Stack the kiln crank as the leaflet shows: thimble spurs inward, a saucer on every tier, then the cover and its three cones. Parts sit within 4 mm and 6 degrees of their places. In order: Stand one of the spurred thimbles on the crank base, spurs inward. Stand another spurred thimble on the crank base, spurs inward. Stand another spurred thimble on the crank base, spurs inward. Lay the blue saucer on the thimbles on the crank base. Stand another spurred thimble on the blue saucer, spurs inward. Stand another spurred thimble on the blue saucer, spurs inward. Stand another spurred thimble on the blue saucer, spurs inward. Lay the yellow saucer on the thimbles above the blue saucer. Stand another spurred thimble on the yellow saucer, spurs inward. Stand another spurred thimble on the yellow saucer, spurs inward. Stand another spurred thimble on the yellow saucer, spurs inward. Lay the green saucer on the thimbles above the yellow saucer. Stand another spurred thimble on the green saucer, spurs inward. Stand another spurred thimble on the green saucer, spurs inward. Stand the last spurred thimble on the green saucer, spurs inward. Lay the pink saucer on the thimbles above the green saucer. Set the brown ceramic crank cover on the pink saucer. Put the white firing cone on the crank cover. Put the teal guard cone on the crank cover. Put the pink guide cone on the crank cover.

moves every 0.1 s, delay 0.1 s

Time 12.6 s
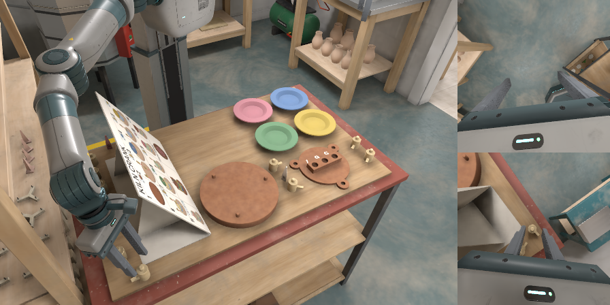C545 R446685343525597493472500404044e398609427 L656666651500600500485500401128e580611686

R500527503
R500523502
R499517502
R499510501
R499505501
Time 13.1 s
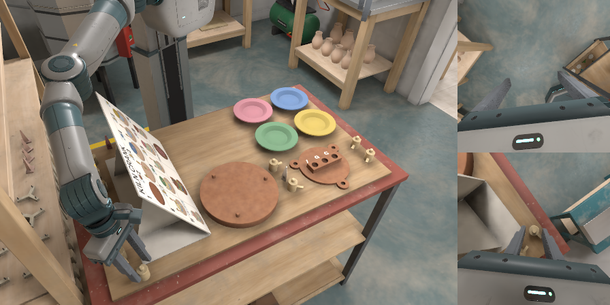C545 R446695344525597493472500404044e399613427 L656666651500600500485500401128e580611686

hold
hold
R499499501500500500460
R499499501500500500460
R499500501500500500460
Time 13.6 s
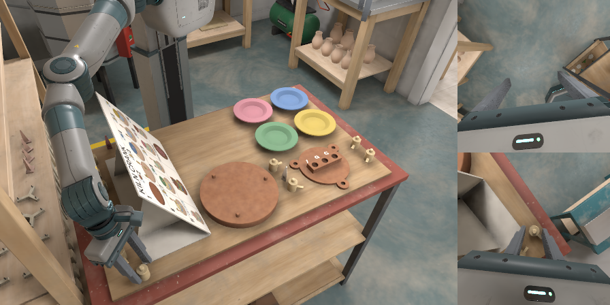C545 R446696344525597493472500404028e400613427 L656666651500600500485500401128e580611686

R500500501500500500490
R500499501500500500490
R500499501500500500490
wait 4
R499490501
R497480500
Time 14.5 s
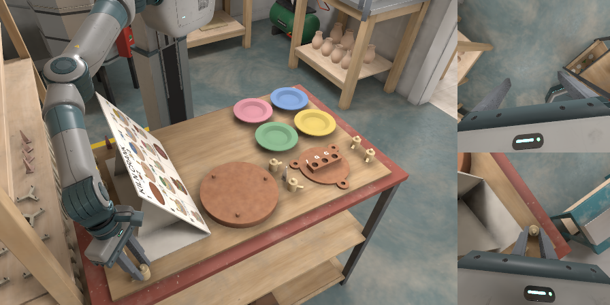C545 R446695344525597493472500404026e400613427 L656666651500600500485500401128e580611686

R492469497
R486462494
R486455494
R489450496e497475498
R493445498e496475500
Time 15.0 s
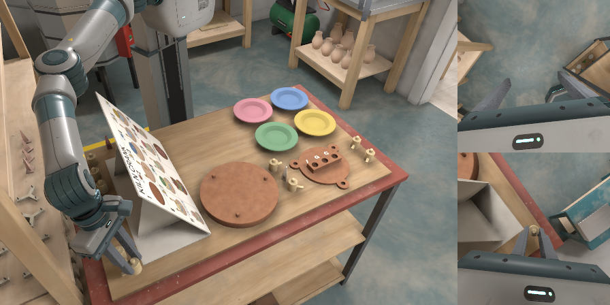C545 R442681342525597493472500404026e397606427 L656666651500600500485500401128e580611686

R496442500e497475500
R498441501e500476499
R499442501
R499442501
R500441501
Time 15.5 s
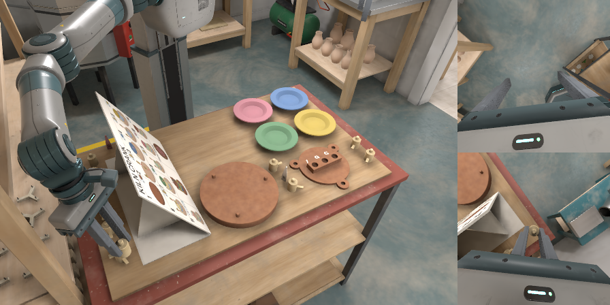C545 R442658342525597493472500404026e396596427 L656666651500600500485500401128e580611686

R500441502
R500441502
R499442502
R501442503
R507446509
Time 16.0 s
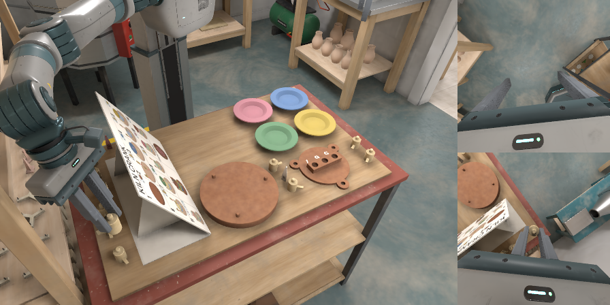C545 R442635342525597493472500404026e400586426 L656666651500600500485500401128e580611686

R517452517
R529460529500501500500
R540466540500502500500
R547472547
R551476551501502499500
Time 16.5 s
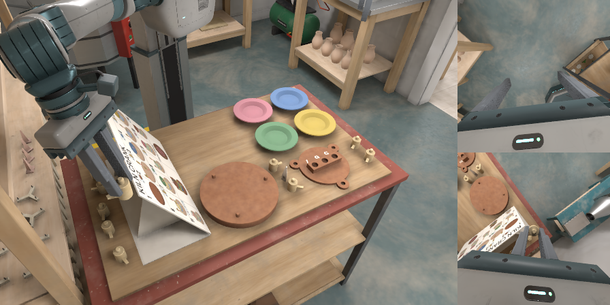C545 R454618353524597491470499405026e396581428 L656666651500600500485500401128e580611686

R553483553501502499500e496497502
R554490554501502499500
R555495555501502499500
R553499552501502499500
R539500538
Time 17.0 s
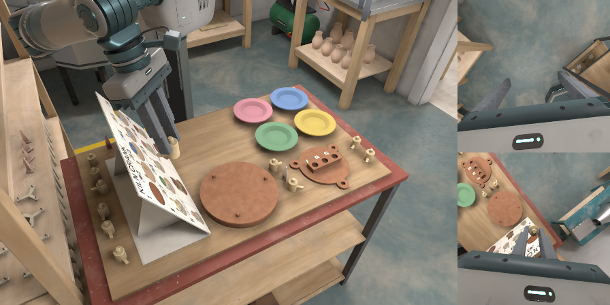C545 R475614373524597490467499406026e396581428 L656666651500600500485500401128e580611686

R522500523
hold
L498498500
R499500501
hold
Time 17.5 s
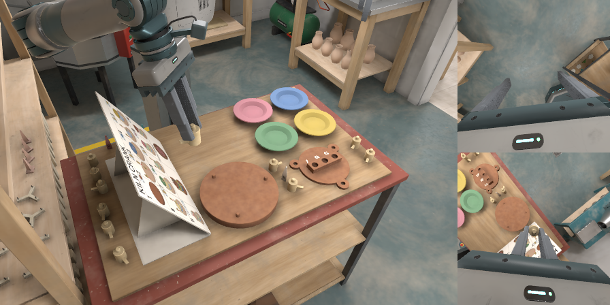C545 R481614379525597491466500406026e397581428 L656666651500600500485500401128e580611686

hold
hold
R499500500
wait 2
R516499516500501500500
R533499532500502501500
R548499546500502501500
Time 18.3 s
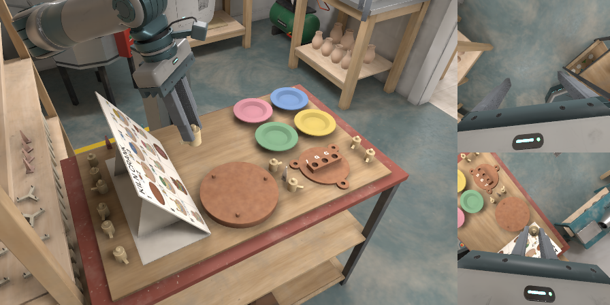C545 R483615381525597491466500406026e399581427 L656666651500600500485500401128e580611686

R552502551e529493497
R548513548501502500500
R541527541501502499500
R532544533501502499500
R525558526501502499500
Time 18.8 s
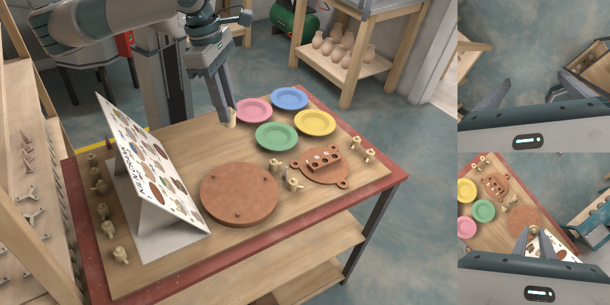C545 R502620399523597490463499407026e408581426 L657666651500600500485500401128e580611686

R521566523501502499500
R520569521500502499500
R520570521500502499500e512524497
R519570521500502500500
R519570521500503500500
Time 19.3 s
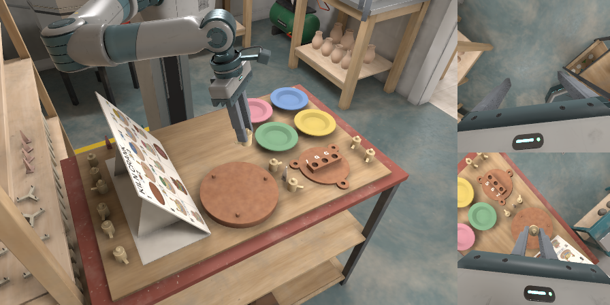C545 R511646408523597490460500408026e412591425 L656666651500600500485500401128e580611686

R519571521
R519570521500502499500
R518567520500502499500
R514552515
R509535511e515515501
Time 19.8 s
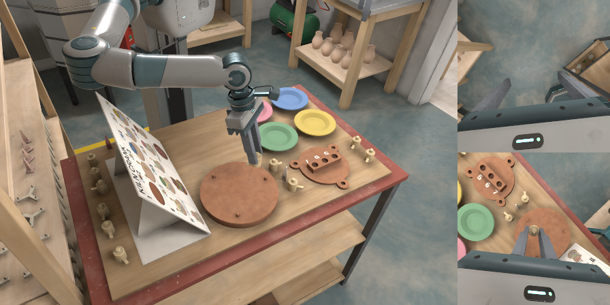C545 R520674416522597489457500410026e420602424 L656666651500600500485500401128e580611687

R504519506e509508501
R502511504e507502500
R500506502e505501500
R500503501e503501500
Re503501500
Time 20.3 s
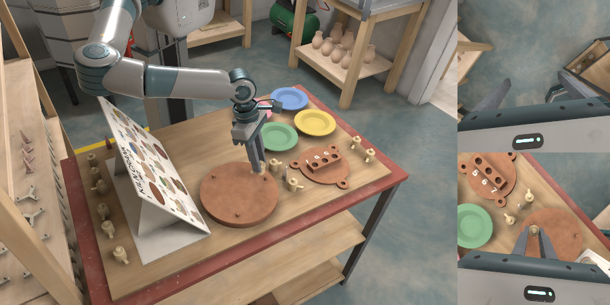C545 R522682418523597489457500410026e422604425 L656666651500600500485500401128e580611687

R499500500
R498500500500501500500
hold
hold
R499499500
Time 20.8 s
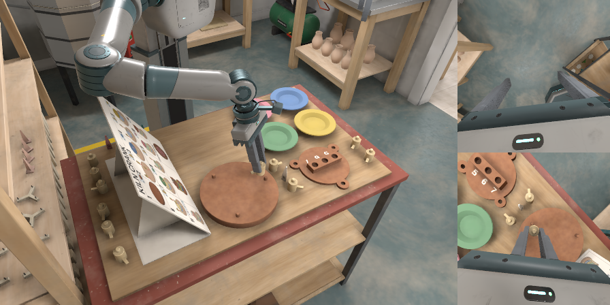C545 R522682418523597489456500410026e422604425 L656666651500600500485500401128e580612686

hold
hold
R504501499
R509504499500499499500
R512507499
R512509499
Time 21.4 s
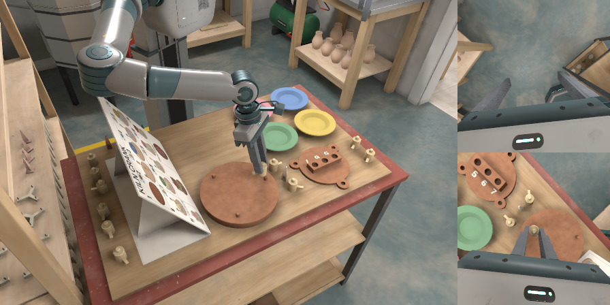C545 R524684418523597489456500410026e424605425 L656666651500600500485500401128e580612686

R508508499
R503508500
R500508500
R499509500
R499509500
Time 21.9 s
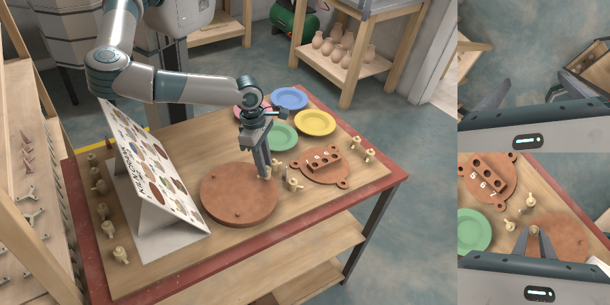C545 R526687418523597489457500410026e426607425 L656666651500600500485500401128e580612687

R499508500
R499506500
hold
hold
R498501500500500500518
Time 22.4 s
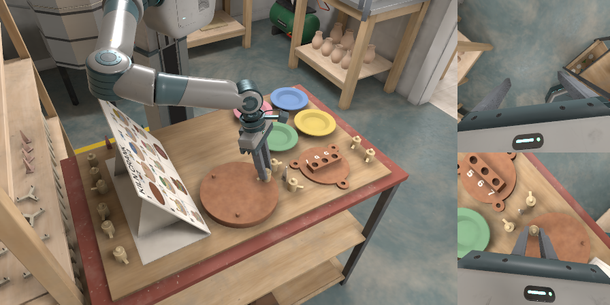C545 R527689418524597489457500410026e427608425 L656666651500600500485500401128e580612686

hold
hold
R499499500
R499497500
R499487500
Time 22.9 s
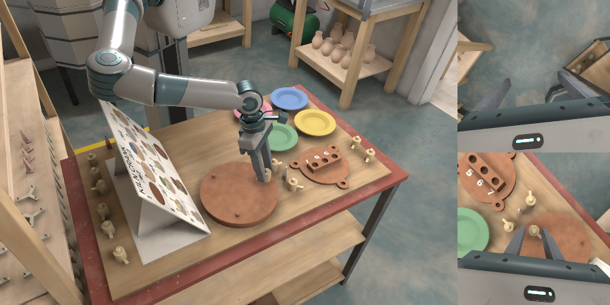C545 R526690418523597489457500410044e427608425 L656666651500600500485500401128e580612686

R498474499500502500500
R495455497501509500500
R492440495501518501500
R488428493502527502500e502466499
R485422492502533503500e505462500 Le501498498
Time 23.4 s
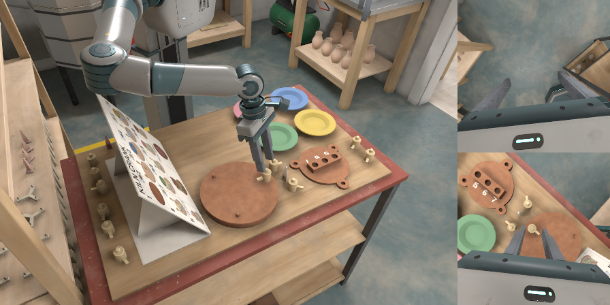C545 R525673417521597486443501418044e425601425 L656666651500600500485500401128e580611687

R483418490503537503500e506461501
R482418490503538503500e508462502
R483417490503539502500e511460504 Le501503497
R483417491503539502500
R483417492503539502500
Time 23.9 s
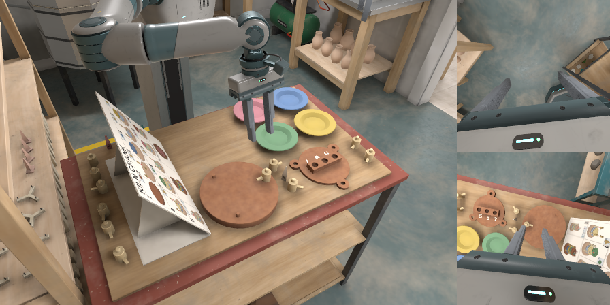C545 R519640412510598482410501457044e427585425 L656666651500600500485500401128e580611687

R482418492503539502500
R477425488504539502500e509457510
R469437484504539501500e499453511
R455457474504539500500e482462508
R441476466503539500500e468478504
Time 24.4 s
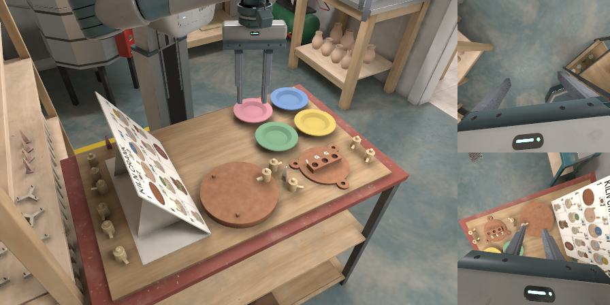C545 R509612407499599485400501510044e428568429 L657666651500600500485500401128e580611687

R431491459503539500500
R428498456503539499500
R428500455503539499500
R428500456503539499500
R428499456502539498500
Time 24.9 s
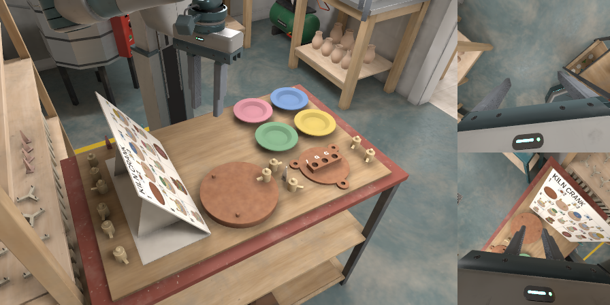C545 R482610390494600492420500560044e411568428 L656666651500600500485500401128e580611686

R428500456502539498500
R428500456502539498500
R428501456502538498500
R429501456501538498500e482502503
R432504457500538498500
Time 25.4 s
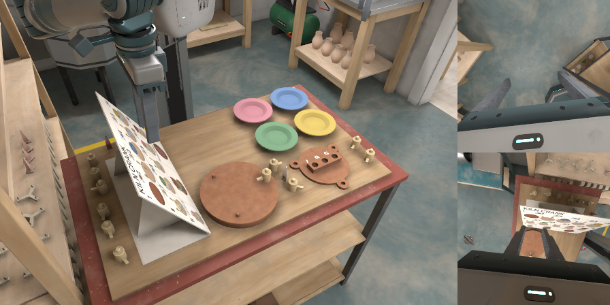C545 R454611372495600499462499593044e399571429 L656666651500600500485500401128e580611686

R438518461500539498500
R445535466500539498500
R453551471499537498500
R460561475499534498500
R472564483499525498500
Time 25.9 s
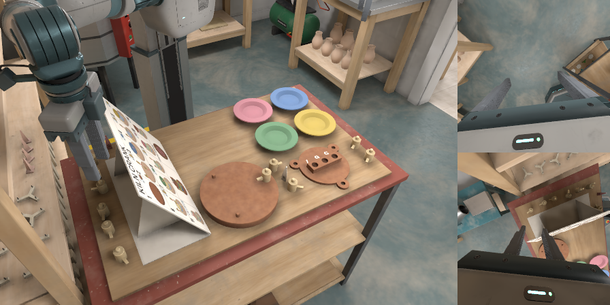C545 R433625358499600501514499599044e393578429 L656666651500600500485500401128e580611686

R483563490499516499500
R492562496
R497561500
R499562501
R499562501
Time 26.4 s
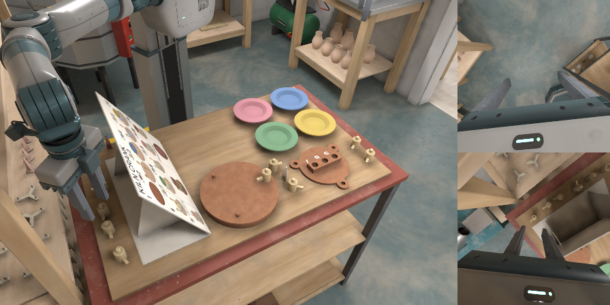C545 R429650355499600501528499596044e388588429 L656666651500600500485500401128e580611686

R499562501
R499561501
R499561501
R499558501
R499547501
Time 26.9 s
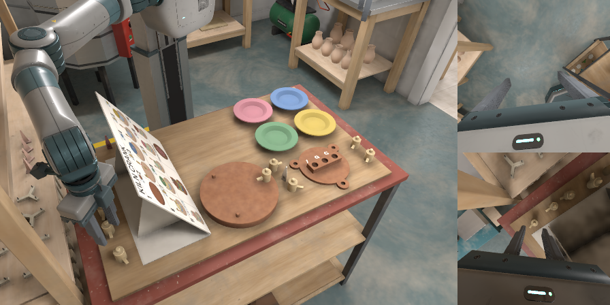C545 R429675355499600501528499596044e388597429 L656666651500600500485500401128e580611686

R499532501
R499519501499500499500
R499510501
R499505501
R499503501
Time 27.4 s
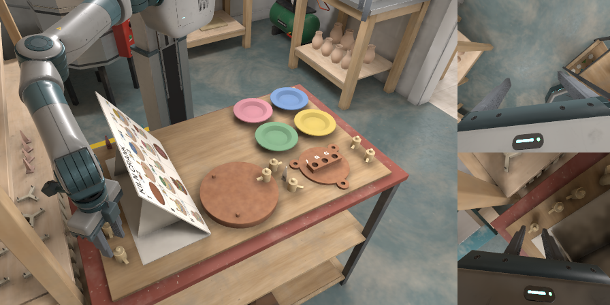C545 R429685355500600500528500596044e388600428 L656666651500600500485500401128e580611686

hold
hold
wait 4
R499498501
hold
hold
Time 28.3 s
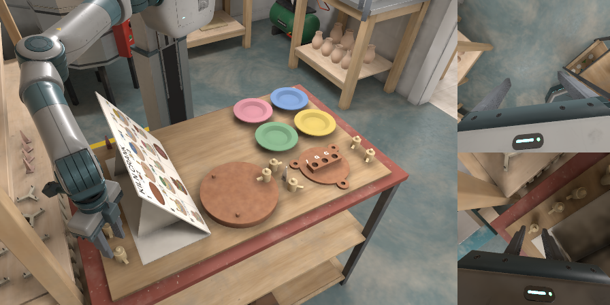C545 R429685355500600500528500596044e388600429 L656666651500600500485500401128e580611686

hold
hold
R501508502
R502516503
R502524503
R500525502
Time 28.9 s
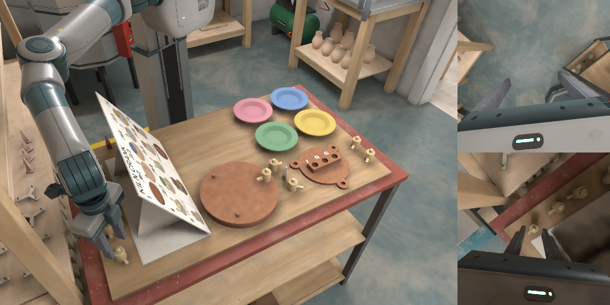C545 R429689356500600500528500596044e389602428 L656666651500600500485500401128e580611686

R499522501
R500516501e508505498
R500509501e507501498
R500504501
hold
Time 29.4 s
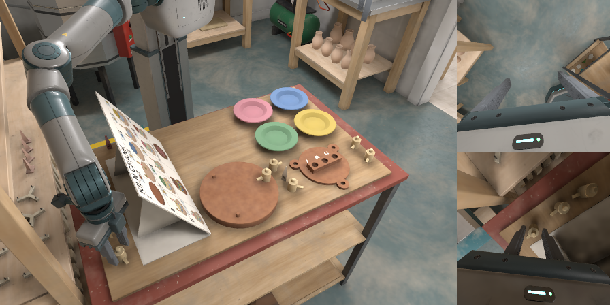C545 R429696356500600500528500596044e391604428 L656666651500600500485500401128e580611686

R499500501
hold
R499499501500500500460
R499500501500500500460
R499500501500500500473
hold
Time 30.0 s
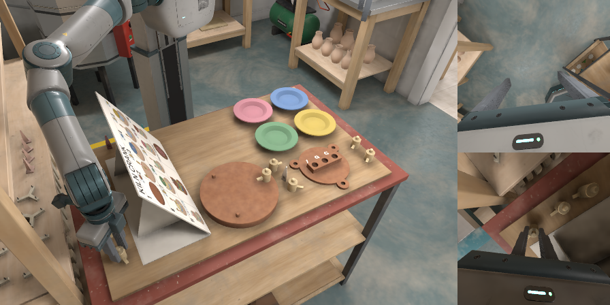C545 R429696356500600500528500596026e391604428 L656666651500600500485500401128e580611686

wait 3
R499492501
R499482501
R500468500
R500458501
R500451501
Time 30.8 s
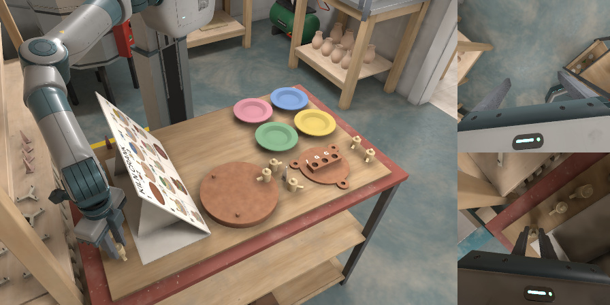C545 R429688356500600500528500596026e388601428 L656666651500600500485500401128e580611686

R499448501
R499446501
R499445501
R499445501
R500446500
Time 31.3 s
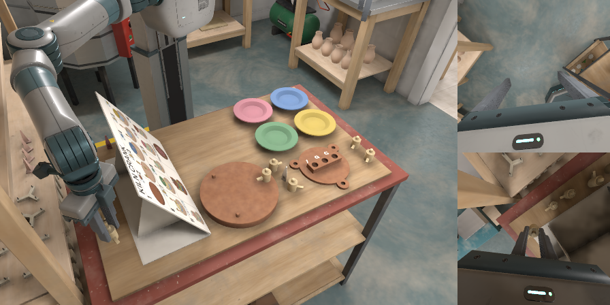C545 R429667356500600500528500596026e385594429 L656666651500600500485500401128e580611686

R503450498
R507455494
R514461490500497501500
R520464487500492501500
R521457491500484501500
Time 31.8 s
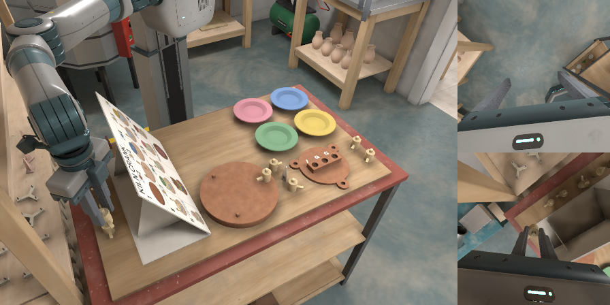C545 R433650353500600500525500597026e392588428 L656666651500600500485500401128e580611686

R521446499500478500500e530474497
R518436506500473500500
R518432510500471500500
R523439514500470500500
R531451518500470500500
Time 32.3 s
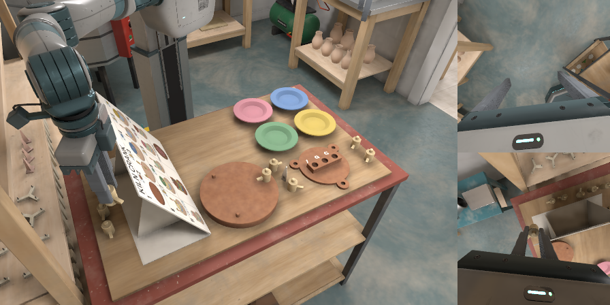C545 R441626354500600500490500599026e402578427 L656666651500600500485500401128e580611687

R543469524500470500500
R552483529500470500500
R558493533500470500500
R561497535500470500500
R562499535501470499500
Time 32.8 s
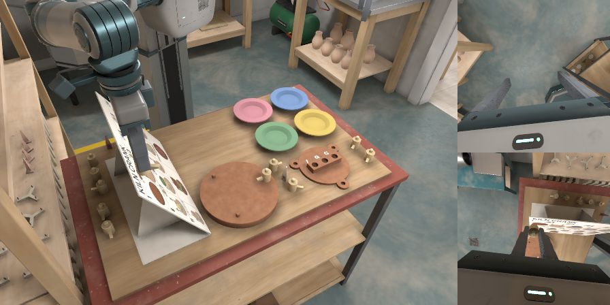C545 R462619365499600500450500587026e408574427 L656666651500600500485500401128e580611686

R563499535501470499500e531496499
R562500535501470499500e533494500
R562501535500470499500
R557506532500470499500
R550516528500470500500
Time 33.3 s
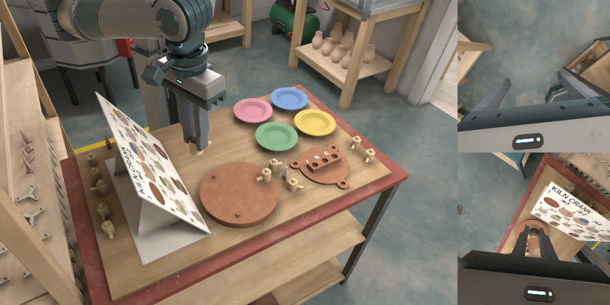C545 R487619379500600500419500559026e420572427 L656666651500600500485500401128e580611686

R536533521500470500500
R523550514501470499500
R513563509501470499500
R509568506501470499500
R507570505500470499500
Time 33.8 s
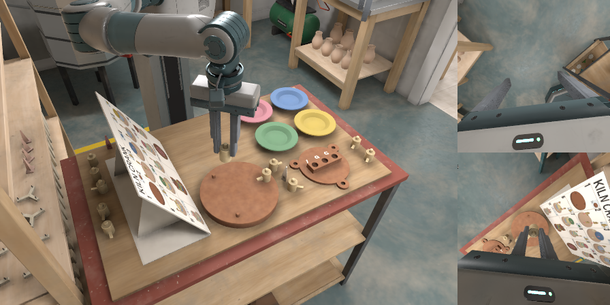C545 R498638385499600500402499520026e424581426 L656666651500600500485500401128e580611687

R507570505500470499500
R507570506500470499500
R508570506500470499500e509531498
R508570506500470500500e512529500
R507566505499472500500
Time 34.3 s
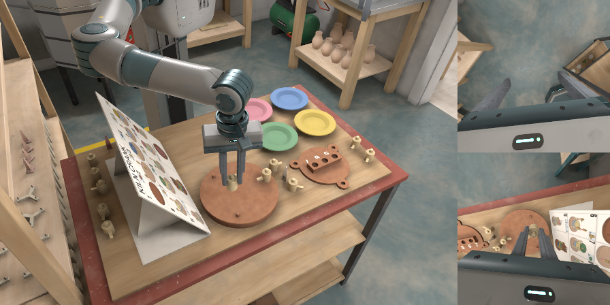C545 R502667387500600501402500479026e426593425 L656666651500600500485500401128e580611687

R505552504499478500500
R503534503500485499500
R501518502500492499500
R500510501500496499500
R500505501500498500500
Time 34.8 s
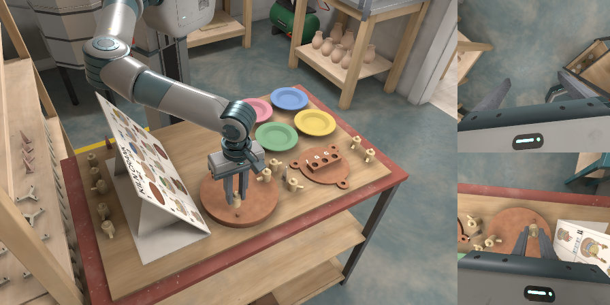C545 R503681388500600500409500459026e427600425 L656666651500600500485500401128e580611687

R500503501500498500500
hold
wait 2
R498499500
hold
R498499500
